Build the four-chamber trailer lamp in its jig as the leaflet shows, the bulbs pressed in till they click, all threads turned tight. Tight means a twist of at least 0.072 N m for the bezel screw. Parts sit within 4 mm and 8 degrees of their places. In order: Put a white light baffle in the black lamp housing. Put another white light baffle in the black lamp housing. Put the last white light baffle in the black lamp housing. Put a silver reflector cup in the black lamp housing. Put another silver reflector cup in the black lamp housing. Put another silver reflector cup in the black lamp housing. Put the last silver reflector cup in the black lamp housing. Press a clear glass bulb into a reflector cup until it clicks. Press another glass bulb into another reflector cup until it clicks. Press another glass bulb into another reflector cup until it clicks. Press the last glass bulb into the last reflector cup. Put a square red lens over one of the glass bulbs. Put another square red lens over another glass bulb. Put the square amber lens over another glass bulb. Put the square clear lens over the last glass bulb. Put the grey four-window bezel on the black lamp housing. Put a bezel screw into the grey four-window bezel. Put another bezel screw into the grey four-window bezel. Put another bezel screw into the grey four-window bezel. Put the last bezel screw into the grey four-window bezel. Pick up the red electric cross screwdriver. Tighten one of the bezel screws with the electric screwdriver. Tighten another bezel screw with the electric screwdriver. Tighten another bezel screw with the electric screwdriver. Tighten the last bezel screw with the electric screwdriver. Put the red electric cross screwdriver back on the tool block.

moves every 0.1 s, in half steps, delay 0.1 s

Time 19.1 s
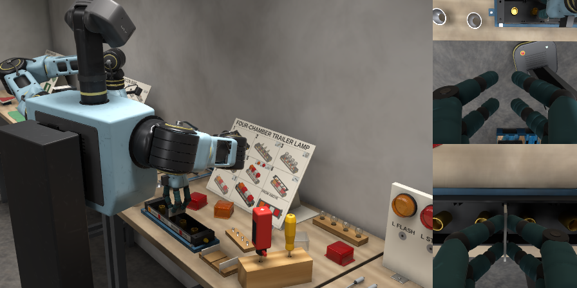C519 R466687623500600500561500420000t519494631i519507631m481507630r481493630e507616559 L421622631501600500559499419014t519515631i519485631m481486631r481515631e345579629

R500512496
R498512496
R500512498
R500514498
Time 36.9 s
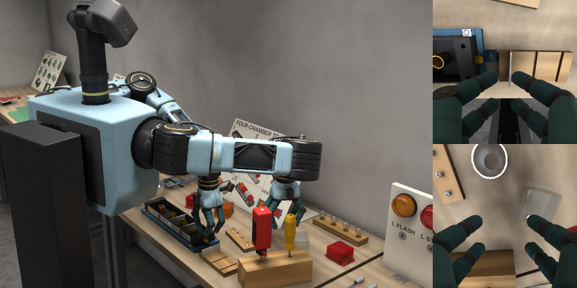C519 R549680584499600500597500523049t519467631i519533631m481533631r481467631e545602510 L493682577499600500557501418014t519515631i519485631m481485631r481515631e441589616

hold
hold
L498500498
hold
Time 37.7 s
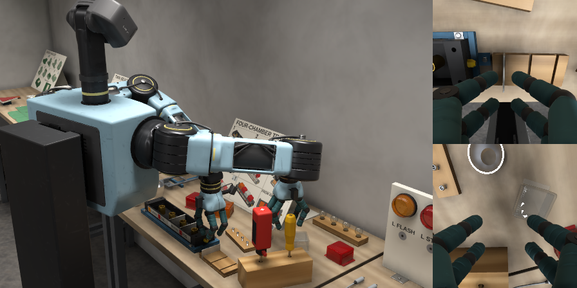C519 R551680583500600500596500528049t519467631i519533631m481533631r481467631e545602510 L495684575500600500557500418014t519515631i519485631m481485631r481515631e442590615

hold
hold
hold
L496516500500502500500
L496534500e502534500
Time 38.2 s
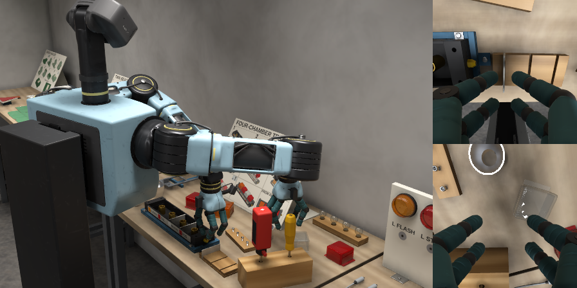C519 R551680583500600500596500528049t519467631i519533631m481533631r481467631e545602510 L495684575500600500557500418014t519515631i519485631m481485631r481515631e442590615

L496552502e498554502
L496560500e500564498
L498558502e498564498
L496552500t500496500i500504500m500505500r500496500e494560498
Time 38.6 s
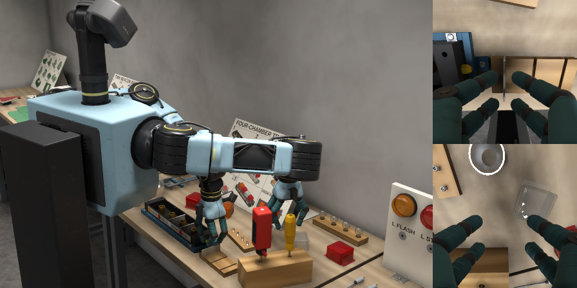C519 R551680583500600500596500528049t519467631i519533631m481533631r481467631e545602510 L495691576500600500557500418014t519515631i519485631m481485631r481515631e442596615

L496536500
L496520500t500496500m500505500
Lt500496500i500504500m500505500r500496500
Lt500496500i500504500m500505500r500496500
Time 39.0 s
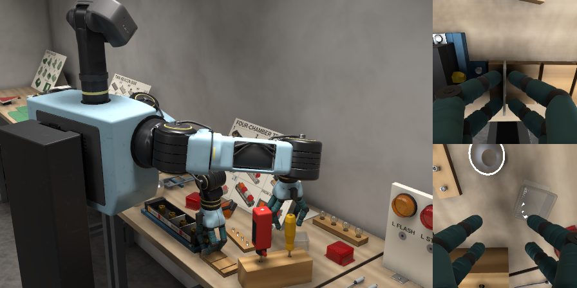C519 R551680583500600500596500528049t519467631i519533631m481533631r481467631e545602510 L495697576500600500557500418006t519511631i519488631m481490631r481512631e441603615

Lt500496500i500504500m500505500
Lt500501500i500504500m500499500r500496500
Lt500499500i500499500m500502499r500501500
Lt500494497i500508496m500511495r500492496
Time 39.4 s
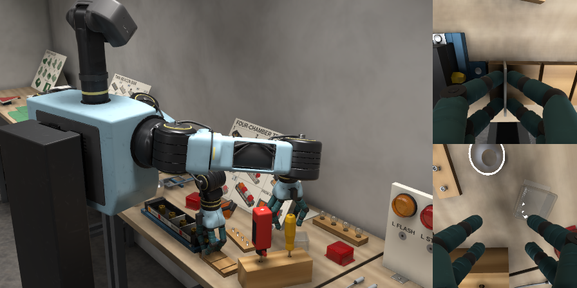C519 R551680583500600500596500528049t519467631i519533631m481533631r481467631e545602510 L495697576500600500557500418001t519509631i519492631m481492632r481509631e441604615

L498496500t500487494i500516491m500520490r500484491
L496474500t500484492i500522487m500524486r500477487
R496498500 L492450506t500486493i500521488
L478430529
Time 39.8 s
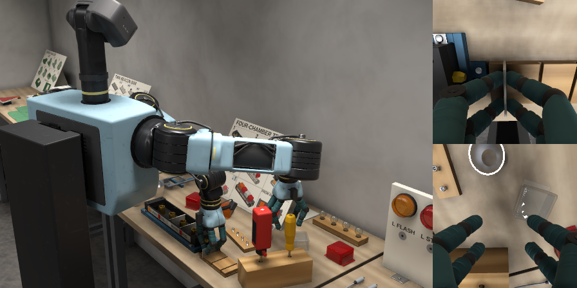C519 R551680583500600500596500528049t519467631i519533631m481533631r481467631e545602510 L495697576500600500557500418000t519506630i519493630m481494631r481508630e441603615

L461426558
L443440589498500500500
L430458608
L423476620498498500500
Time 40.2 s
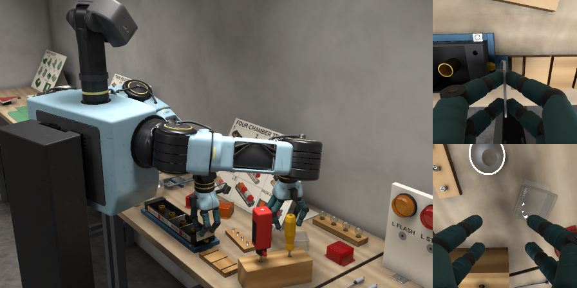C519 R551680583500600500596500528049t519467631i519533631m481533631r481467631e545602510 L491686582501600500557500418000t519506630i519493630m481494631r481508630e436595623

L419488626498498500500
L419496628498498500500
L417502628498498500500
L417502628
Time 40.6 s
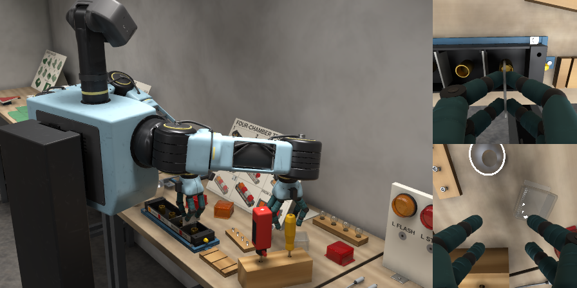C519 R551680583500600500596500528049t519467631i519533631m481533631r481467631e545602510 L479683601502600499557498418000t519506630i519493630m481494631r481508630e420591635

L417504628498498498500e394490540
L419508624
L421512620
L430516602
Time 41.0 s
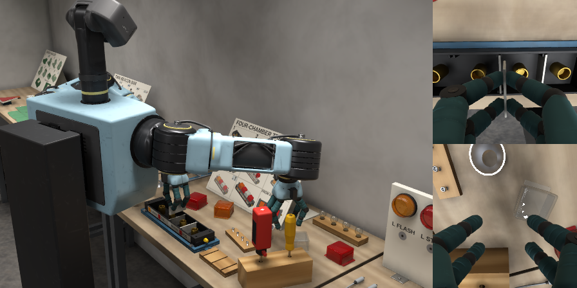C519 R551680583500600500596500528049t519467631i519533631m481533631r481467631e545602510 L465684623503600497558496419000t519506630i519493630m481494631r481508630e403589642

L443518583500498500500
L463514554e458514506
hold
hold
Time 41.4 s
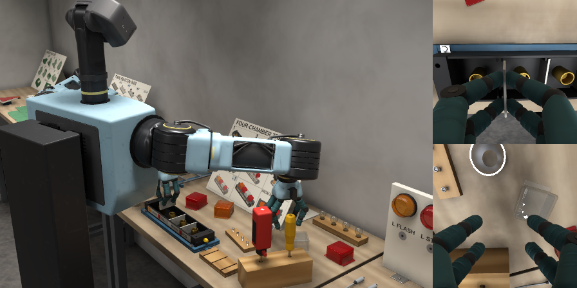C519 R551680584500600500596500528049t519467631i519533631m481533631r481467631e545602510 L457687636503600497559495419000t519506630i519493630m481494631r481508630e391590644

hold
hold
L498500498
L498502498504504502500
L498504498508506504500
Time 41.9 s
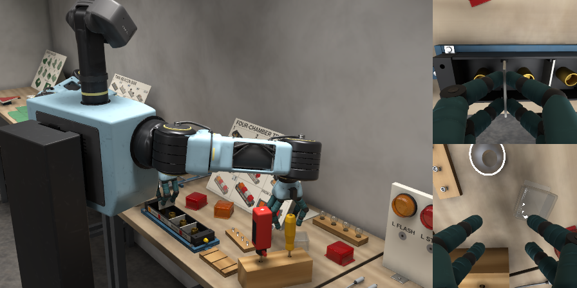C519 R551680583500600500596500528049t519467631i519533631m481533631r481467631e545602510 L456687636503600497559496419000t519506630i519493630m481494631r481508630e390591644

L498508498508506504500
L498510498
L498512498
L498514498
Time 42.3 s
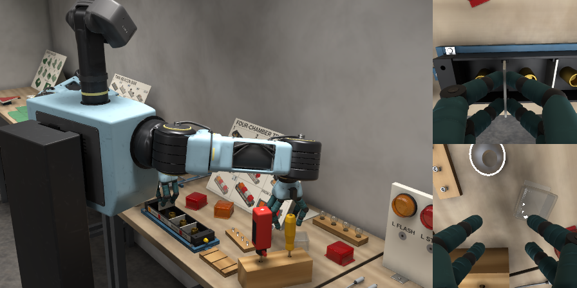C519 R551680584500600500596500528049t519467631i519533631m481533631r481467631e545602510 L456688636501600500557499418000t519506630i519493630m481494631r481508630e392591644

L498514498
L498516498
L498498500
hold
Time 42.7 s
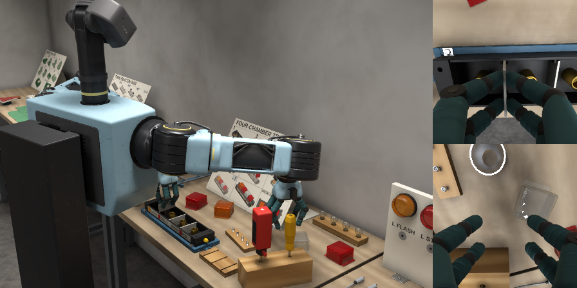C519 R551679583500600500596500528049t519467631i519533631m481533631r481467631e545602510 L456690636501600501556500417000t519506630i519493630m481494631r481508630e393592644

hold
hold
hold
hold
